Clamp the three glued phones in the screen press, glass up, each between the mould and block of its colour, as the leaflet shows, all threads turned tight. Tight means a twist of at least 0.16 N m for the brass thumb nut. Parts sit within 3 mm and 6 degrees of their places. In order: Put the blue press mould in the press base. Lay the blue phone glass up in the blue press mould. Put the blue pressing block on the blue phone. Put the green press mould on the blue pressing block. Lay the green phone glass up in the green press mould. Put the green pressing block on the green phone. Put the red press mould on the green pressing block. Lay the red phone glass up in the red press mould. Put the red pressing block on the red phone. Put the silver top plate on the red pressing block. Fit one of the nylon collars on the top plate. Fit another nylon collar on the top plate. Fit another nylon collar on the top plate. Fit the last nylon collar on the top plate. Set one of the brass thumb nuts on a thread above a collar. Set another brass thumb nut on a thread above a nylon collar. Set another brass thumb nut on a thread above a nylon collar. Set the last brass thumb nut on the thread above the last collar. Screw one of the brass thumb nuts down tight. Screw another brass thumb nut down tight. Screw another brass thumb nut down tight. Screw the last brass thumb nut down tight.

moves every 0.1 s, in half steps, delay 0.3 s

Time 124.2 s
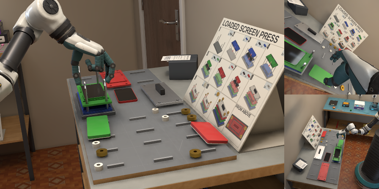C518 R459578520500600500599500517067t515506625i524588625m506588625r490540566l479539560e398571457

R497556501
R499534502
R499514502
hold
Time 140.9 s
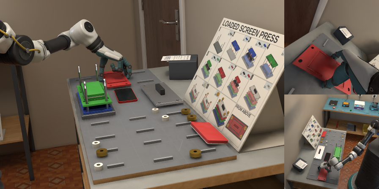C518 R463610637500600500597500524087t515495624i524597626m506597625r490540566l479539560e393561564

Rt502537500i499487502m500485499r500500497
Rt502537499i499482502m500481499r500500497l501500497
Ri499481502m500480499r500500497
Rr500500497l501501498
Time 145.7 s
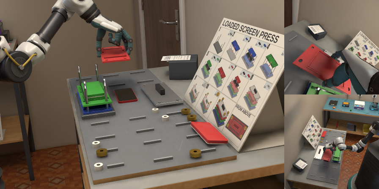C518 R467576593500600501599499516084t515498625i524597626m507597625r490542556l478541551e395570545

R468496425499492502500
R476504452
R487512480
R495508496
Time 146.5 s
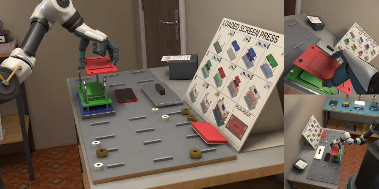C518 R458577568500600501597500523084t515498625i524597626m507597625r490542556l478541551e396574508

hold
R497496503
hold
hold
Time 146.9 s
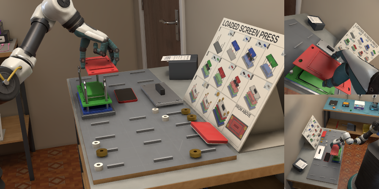C518 R458578568500600501597500524084t515498625i524597626m507597625r490542556l478541551e396574508

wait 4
R499496502
hold
hold
hold
R489498500
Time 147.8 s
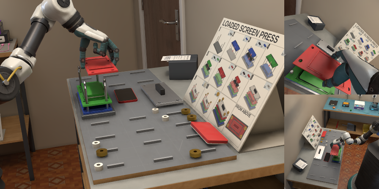C518 R458578569500600501597500524084t515498625i524597626m507597625r490542556l478541551e396574508

R479500498
R467504495
R464508494
R474510496
R487512499
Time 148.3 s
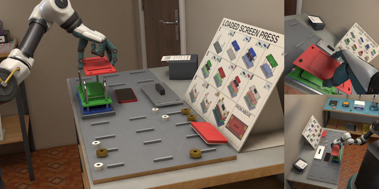C518 R456578568500600501597500524084t515498625i524597626m507597625r490542556l478541551e394575508

R496508500
Rt501535499m499480499r500501499
hold
hold
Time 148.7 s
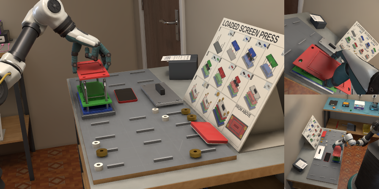C518 R451581567500600501597499524084t515498625i524597626m507597625r490542556l478541551e387577508

R497496503
hold
hold
hold
R499502502
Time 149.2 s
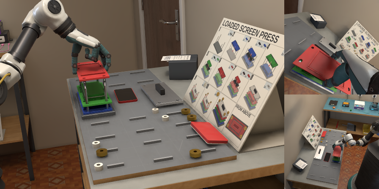C518 R451581567500600501597500524084t515498625i524597626m506597625r490543556l478541551e387577508

R499506502
R497510501
R497508501
R497504501
hold
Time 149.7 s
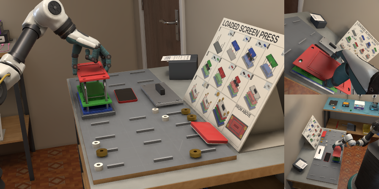C518 R451582567500600501597500524084t515498625i524597626m506596625r490543556l478541551e386577508

hold
hold
hold
R497508501
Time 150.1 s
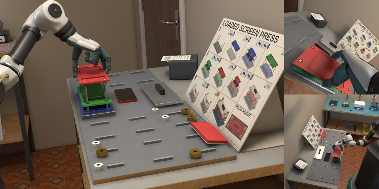C518 R451584567500600501597500524084t515498625i524597626m506596625r490543556l478541551e385578507

R497520501
R497528501
R497526501
R497514503
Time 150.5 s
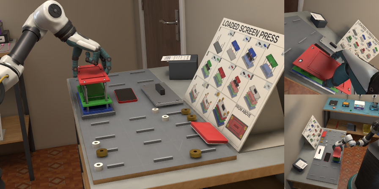C518 R451585567500600501597500524084t515498625i524597626m506596625r490543556l478541551e385578507

R499502504
hold
hold
hold
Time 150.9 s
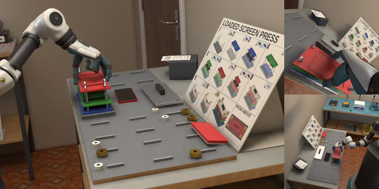C518 R451590567500600501597500524084t515498625i524597626m506596625r490543556l478541551e382578505

R497500501
R497506501
R499514502
R499518502
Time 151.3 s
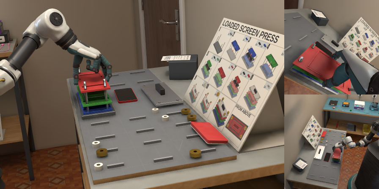C518 R451590567500600501597500524084t515498625i524597626m506596625r490543556l478541551e382578506

R497518501
R497514501503500499500
hold
hold
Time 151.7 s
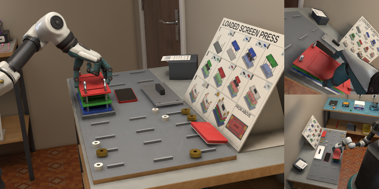C518 R451593567500600501597500524084t515497625i524597626m506596625r490543556l478541551e381578505

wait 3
R499498502t500518501i500491501m500490500
Rt501500500i500499500m500499500
Rt500498500i500502500m500502500
Rt500497500i500504500m500504500
Rt500495499i500506499m500508500r500499502l500499501
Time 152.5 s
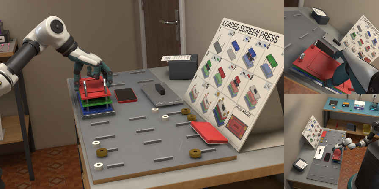C518 R451596568501600502597499524085t515497625i524597626m506597625r490543556l478541551e380578504

Rt500495499i500505499r500497503l501498505
Rr500498506l500499504
Rr500499504l500499503
Rl501499504
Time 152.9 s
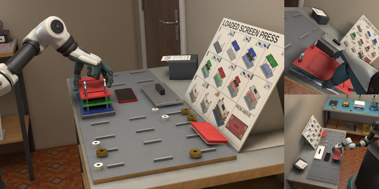C518 R451596568501600502597499524095t515492624i524602626m506601626r490543556l478541551e380578504

Rr500500502l501499504
R497492501r500500502
R497484501r500500502
R499470502r500500502l500500501
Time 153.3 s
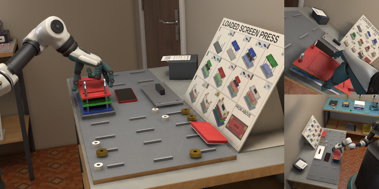C518 R451596568501600502597499524096t515489623i524604625m506605626r490540562l478539556e380578503

R499454502r500500502
R499438504r500500502
R497426503
R499428502
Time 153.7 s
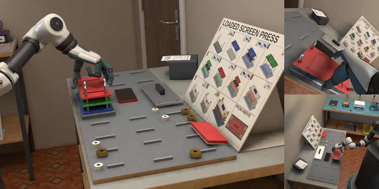C518 R451593567501600502597499524096t515489623i524604625m506605626r490540564l479539559e381578504

R497448501
R497470501
hold
hold
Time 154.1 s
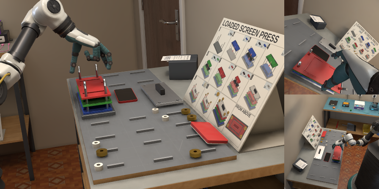C518 R451579567501600502597499524096t515489623i524604625m506605625r490540566l478539559e388577508

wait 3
Ri499501500m500499500
Ri497501500m499483499
Ri494501500m498456486
Rt500499500i493500500m500445462
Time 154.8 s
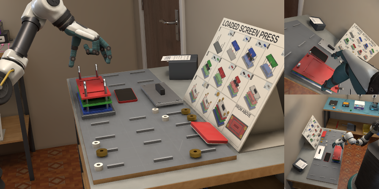C518 R451576567501600502597499524096t515489623i524605625m506605625r490540566l478539559e390576509

Rm501463456
Ri497500500m502485471
hold
Rm500498493
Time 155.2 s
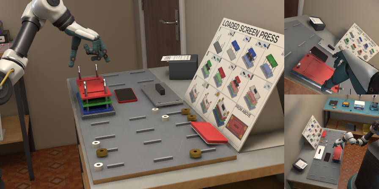C518 R451576567501600502597499524075t515488623i517605624m505551598r490540566l478539559e390576509

hold
R501496507t500516501i500489501
R509496516498500499500i500488501m500500499
R523496535t500514500i500487500
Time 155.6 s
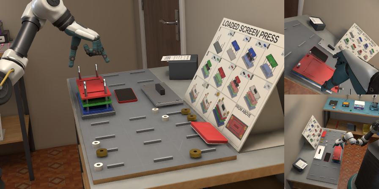C518 R451576567501600502597499524071t515488623i515604624m506544576r490540566l478539559e390576509

R539498554497502501500t500511500i500489500
R552498570499504502500i500495500
R560498580500504500500i500495500
R562502583498504499500t500508500i500493500m500500499r500500499
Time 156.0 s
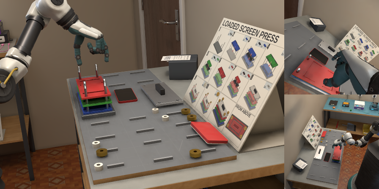C518 R455575572500600501597499524047t515505624i515589625m506543574r490540566l478539559e391577515

R562510583498504499500t500501500i500497500m500501500r500500501
R549532571501504498500t500509499i500491499m500500499r500500499l501501499
R534562548t500497500i500502500m500500501r500500501l501500500
R517582526501502498500
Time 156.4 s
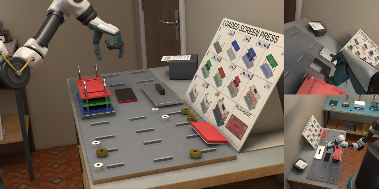C518 R467576589499600500598501521033t515514624i515581625m506543574r490540566l478539559e396573534

R505588509
R498574499
R496550499
R496524499
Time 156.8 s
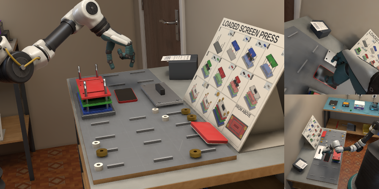C518 R474590599499600500598501519035t515513624i515582625m506544574r490540566l479539559e397570543

R496508499
Rr500500499
hold
hold
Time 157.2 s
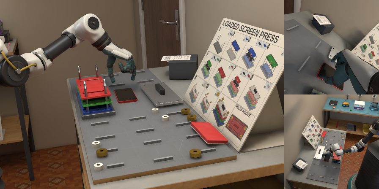C518 R474600598500600500598500519036t515512624i515582625m506544575r490540567l479539560e394572540

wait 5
R496508499
R494520498
R494530498
R496532499
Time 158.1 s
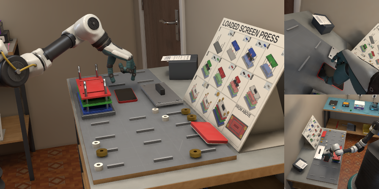C518 R474600598500600500598500519036t515512624i515582625m506544575r490540566l479539559e394572540

R498528499
R498522499
R497510501
hold
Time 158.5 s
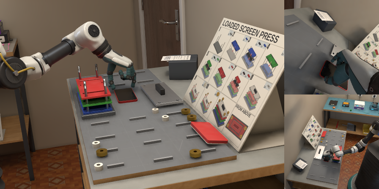C518 R474607598500600500598500519036t515512624i515582625m506544575r490540566l479539559e392573539

hold
hold
Ri500499500
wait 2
Rt500512500
hold
Rt500503500i500496500
Rt501507499i501489499m500500497r500500498l500501498
Rt501508499r500500497l500500498
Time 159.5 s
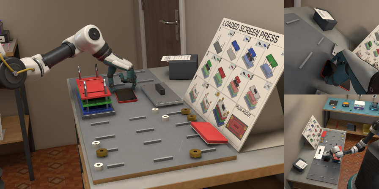C518 R474609598500600500598500519036t515512624i515582625m506544575r490540566l479539559e392573539

Rt501508499m500500497r500500497l500500497
Rt501509499i501492499m500500497r500500497l500500498
Rt501510499i501491499m500500497l500501498
Rt501511499i501489499m500500497r500501498l500501498
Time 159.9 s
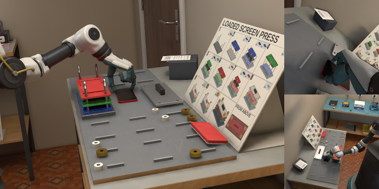C518 R474609598500600500598500519031t515515624i515578625m506544572r490540564l479539558e392573539

hold
Rt501513498i501487498m500500497r500501498l500501498
Rt501515498i501486498r500501498
hold
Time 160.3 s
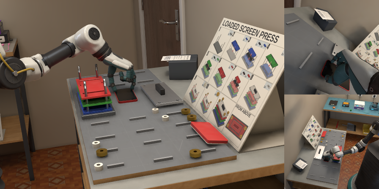C518 R474609598500600500598500519030t515516624i515578625m506544568r490541561l478540555e392573539

R496500499t501517497i501484497m500501498r500501498l500501498
R496496499502500501500
R499488497506500500500
R499482497510500502500m500500498r499501498
R494480509510500502500
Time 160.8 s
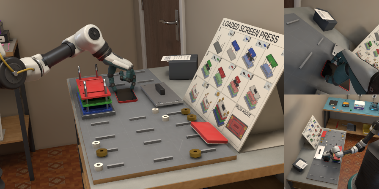C518 R474609598500600500598500519030t515516624i515578625m506544565r490542558l478541553e392573539

R491484522508500501500
R488488536
R487494544
R487494549
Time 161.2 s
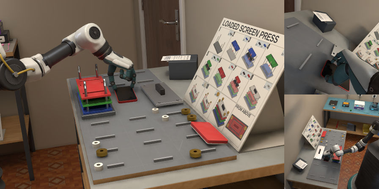C518 R474607598498600506598500519031t515516624i515578625m506545563r490543556l478542551e393573537

R487496549
R488496547
R487496542
R490500530498500499500
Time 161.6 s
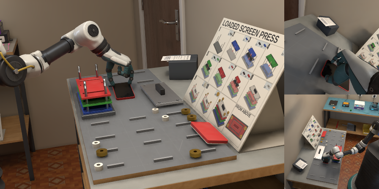C518 R472606607498600508598500519031t515516624i515578625m506545562r489543556l478542551e391572544

R493504517496500499500
hold
R498496499498500499500
hold
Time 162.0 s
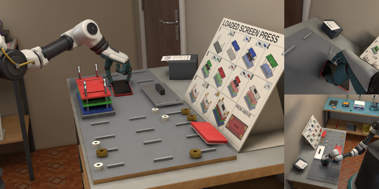C518 R470606616498600507598500519031t515516624i515578625m506545562r489543556l478542551e390569551

R498496499
Ri502484498
Rt501510499i502490499m500500503r500499502l501499501
Rt500497501i500503501m500499506r501498506l501498505
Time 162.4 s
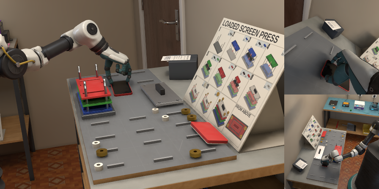C518 R469607617499600505598500519031t515516624i515578625m506545562r489543556l478542551e389569553

Rt500487500i500512500m500501508l500499505
Rt500485500i500514500m500500506r500499507l500499503
Rt500488499m500500505l500500502
Rt500496500m500499504r500499503
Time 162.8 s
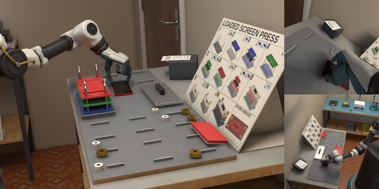C518 R470607617499600505598500519032t515515625i515579626m506544567r490541560l478540554e390569553

Rr500500501l500500502
Rt500501500
R498492499
R498488499l501500501
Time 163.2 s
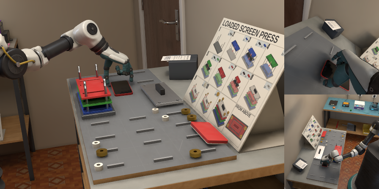C518 R469607617499600505598500519052t515501625i515592626m506544574r490540566l478540558e389569553

R498482499
R496478499
Rl500499501
R497492501
R497496501
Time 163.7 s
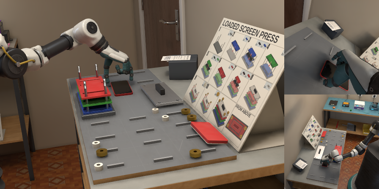C518 R470605617499600505598500519051t515502624i515592626m506544574r490540566l479540559e390568553

hold
hold
Rt500498500i501502500m500500504
Rt500494500i503507500m499505522
Rt500489499i506509500m499528543
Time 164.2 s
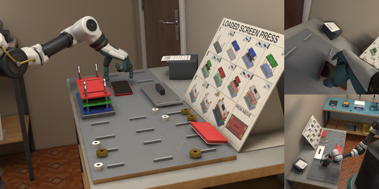C518 R469603617499600505598500519051t515502624i515592626m506544574r490540566l478539560e390568553

Rt500489498i506508499m500551542
Rt500492499i505507499m501553525
Rm501532506
Rm501516500
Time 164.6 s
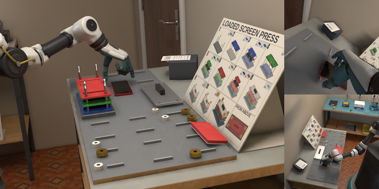C518 R469603617499600505598500519071t515494624i520600626m505559611r490540566l478539560e390568553

hold
hold
R499496491t500505501i500492501m500494500
R500496483t500511501i500485501m500488500
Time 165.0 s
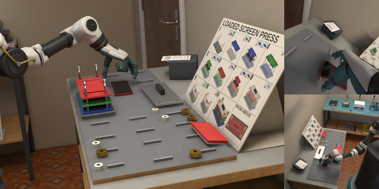C518 R469603617499600505598500519096t515488623i524606624m506605625r490540566l478539560e390568553

R502496475t500510501m500488500
R502494468i500495500m500495500
R502496464t500503500m500500499
R503496465t500508501i500496501m500497500r500500499l500500499
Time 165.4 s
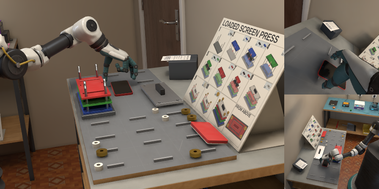C518 R470603614499600505598500519085t515496624i524594625m506597625r490540566l478539560e390569552

R500496472t500503500i500499500m500497500r500500501l501500500
R501494481t500508500i500496500m500495500r500500499l501500499
R500496489t500498500i500502500m500499500r500500501l500501500
hold
